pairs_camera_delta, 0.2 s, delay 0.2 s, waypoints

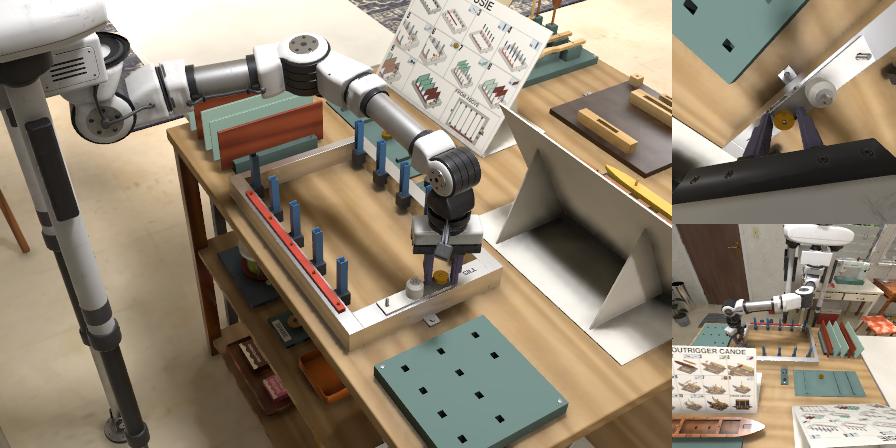R 181 90 1315, 0 76 65, -100 2 -2, 34. Base. Camera 992, 0 -76 -65

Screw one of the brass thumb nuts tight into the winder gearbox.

position x=+0 y=-1 z=+0 rotation rx=-0.1 ry=-21.6 rz=-18.6 | base forward=+0 left=+1 turn_left=+0.0
